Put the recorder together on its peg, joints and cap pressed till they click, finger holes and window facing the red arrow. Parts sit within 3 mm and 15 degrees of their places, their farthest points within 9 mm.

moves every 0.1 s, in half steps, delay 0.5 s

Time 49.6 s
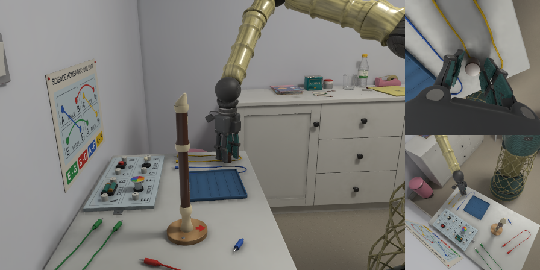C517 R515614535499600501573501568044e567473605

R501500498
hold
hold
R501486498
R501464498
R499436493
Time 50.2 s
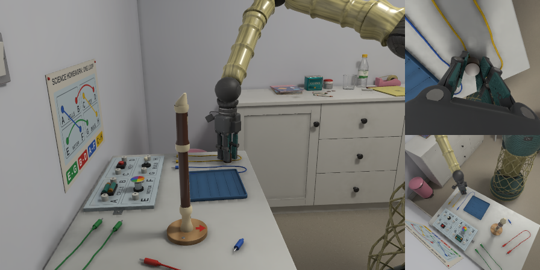C517 R515614535499600501573501568026e567473605

R494412481
R491402463
R487410445
R481422430
R476430419
R476436414
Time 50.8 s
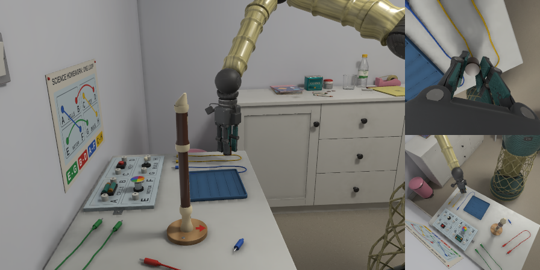C517 R514601533498600500573501568026e572468608

R475438413500500500500
R476438414
R476438414
R475436416
R475436413
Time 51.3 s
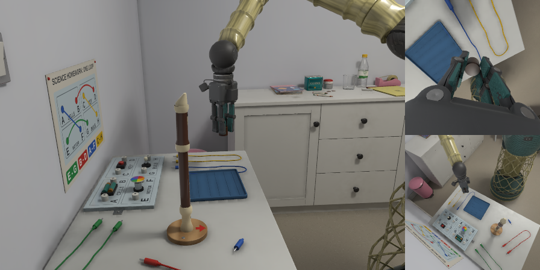C517 R509581517499600501573500568026e570458599

R475438413
R475440413
R475438416
R477438417
R477438417
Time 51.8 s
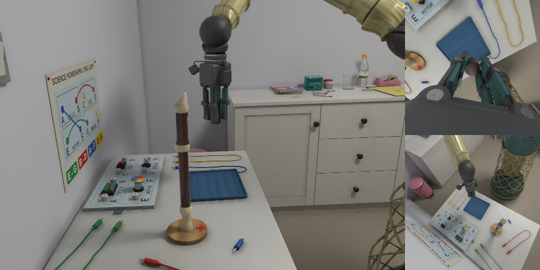C517 R501562491499600501573500568026e563447577

R476440414
R475438413
R474438415
R475438416
R476438414
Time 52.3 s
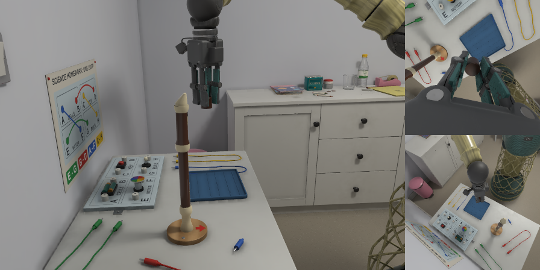C517 R494546468499600501573500568026e559441558

R476450411
R473466408
R475490416
R482510438
R490516465
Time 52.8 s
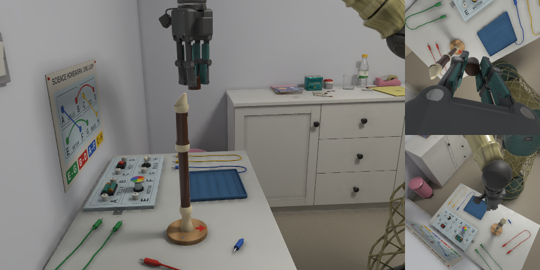C517 R488530447499600501573500568026e557439542

R496508486
hold
hold
hold
hold
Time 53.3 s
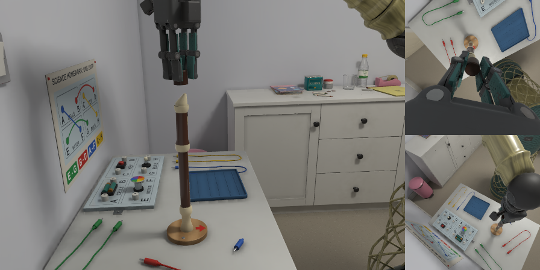C517 R481526426499600501573500568026e554442520

R501500503
hold
hold
R500500500
hold
hold
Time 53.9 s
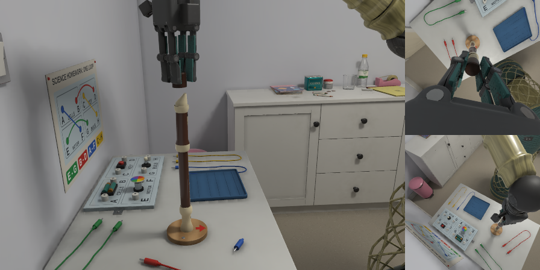C517 R481526425498600501573501568026e553443519

R503514499
R503528499
R501534498
R500532500
R500528500
R500526500
R500524500
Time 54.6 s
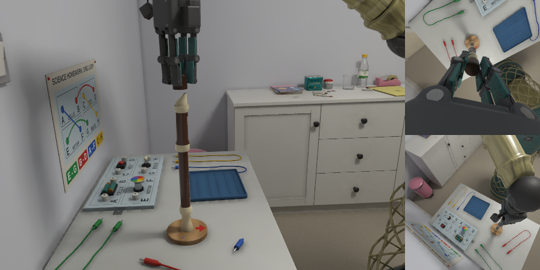C517 R481529426498600501573501568026e553443519

R500520500
R500520500
R500520500
hold
hold
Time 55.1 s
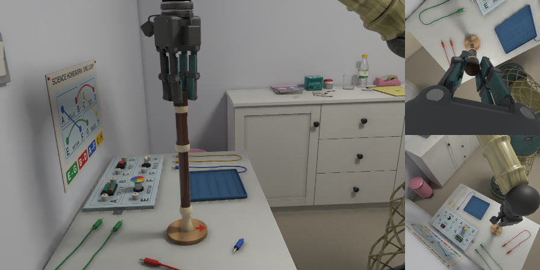C517 R481536426498600501573501568026e551446518

R500512500
R500504500
R500496500
R500490500
R503488499
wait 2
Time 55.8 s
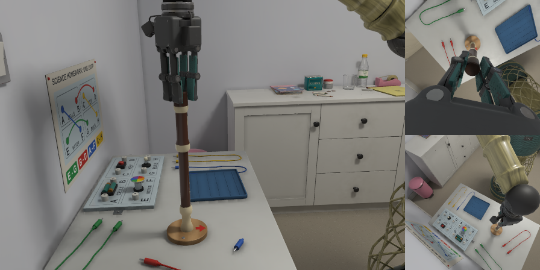C517 R481536426498600501573501568026e551446519

R500500500
hold
hold
R501498498
hold
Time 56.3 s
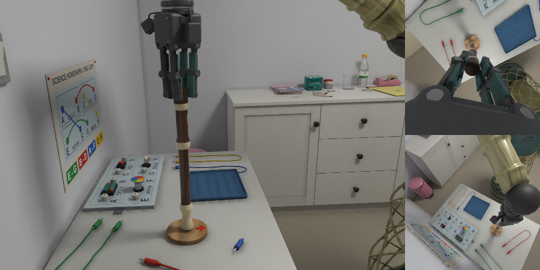C517 R481535426498600501573501568026e551446519

R501498498
hold
hold
R500504500
R500510500500500500521
hold
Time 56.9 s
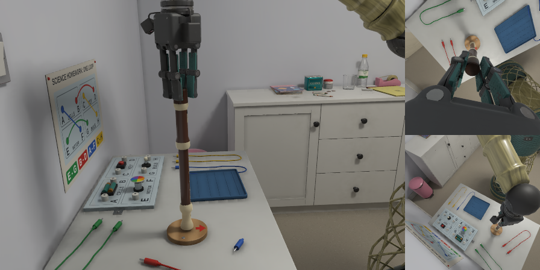C517 R481535425498600501573501568026e551446518

R503502499
R503500499
hold
hold
R500496500
R500476500
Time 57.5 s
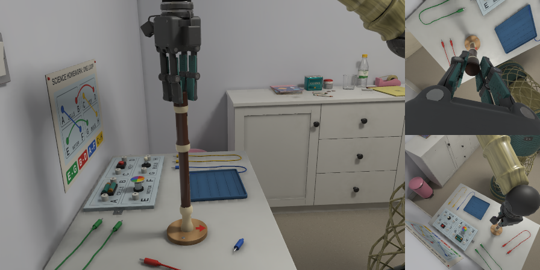C517 R481536425498600501573501568026e551446518

R505454496500500500515
R524440481
R547440464500500500511
R566454447
R572474439
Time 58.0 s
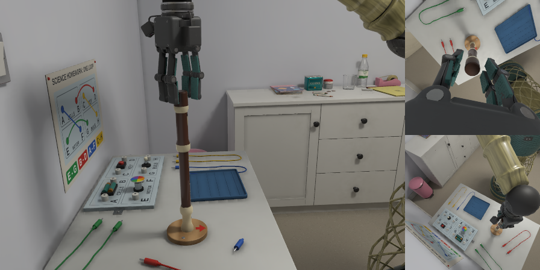C517 R481536425498600501573501568048e551446518

R559486450
R542492466
R522494485
hold
R500500500
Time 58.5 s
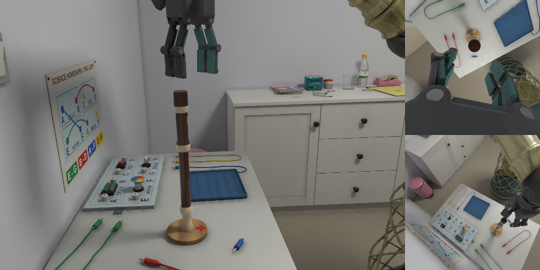C517 R492522416498600501573501568070e557437514

R499500497
hold
hold
R501500503
hold
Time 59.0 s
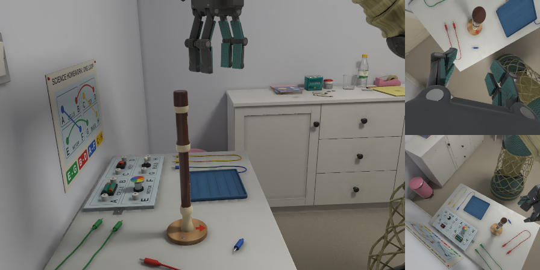C517 R500520410498600501573501568070e559436512

R500500500
hold
hold
hold
hold
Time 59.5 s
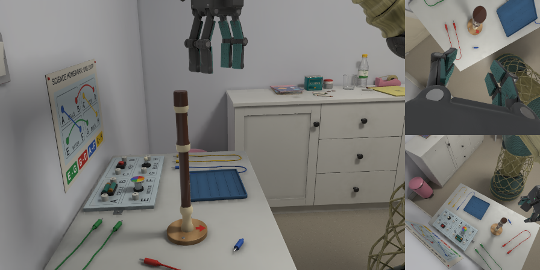C517 R500520410498600501573501568070e559436512

hold
hold
hold
hold
hold
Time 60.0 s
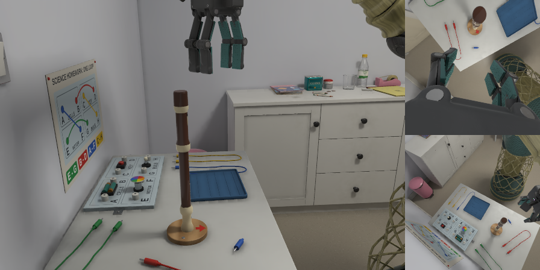C517 R500520410498600501573501568070e559436512

hold
hold
hold
hold
hold
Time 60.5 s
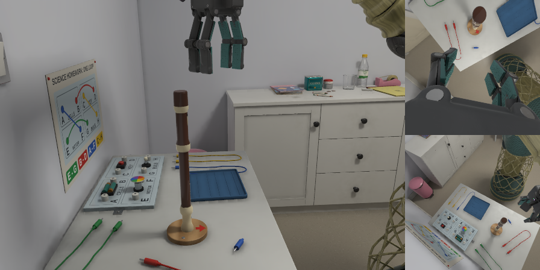C517 R500520410498600501573501568070e559436512

done
